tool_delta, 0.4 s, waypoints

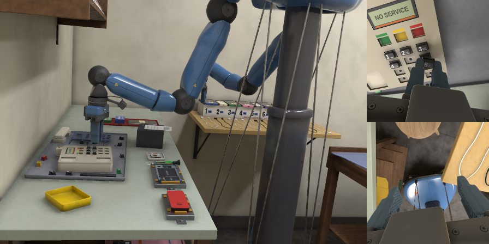R 89 305 2005, 0 100 0, 83 0 56, 94. L -281 365 1317, 0 100 0, 22 0 98, 16. Base. Camera 441, 2 21 98, 100 -8 0

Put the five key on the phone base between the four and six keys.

L486471506500500451496 B500500500
